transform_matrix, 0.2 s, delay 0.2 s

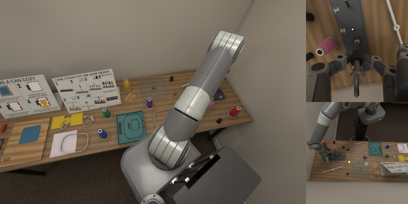R 271 -641 176, 3 4 -100, 75 -66 -1, 20, tips 0 -23 175, 30 103 174, 0 20 177, -30 95 176. Base. Head -36 58. Camera -5 115 981, 43 -31 -85, -59 -81 0
matrix: 0.657 0.754 0.027 0.271 0.753 -0.657 0.038 -0.641 0.046 -0.005 -0.999 0.176; gripper: 0.020; thumb: 0.000 -0.023 0.175; index: 0.030 0.103 0.174; middle: 0.000 0.020 0.177; ring: -0.030 0.095 0.176
base: 0.000 0.000 0.000
head: -0.633 1.015

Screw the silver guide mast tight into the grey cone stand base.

matrix: 1.000 -0.025 0.019 0.272 -0.025 -0.999 0.042 -0.640 0.018 -0.043 -0.999 0.177; gripper: 0.004; thumb: 0.000 -0.007 0.169; index: 0.030 0.108 0.170; middle: 0.000 -0.004 0.167
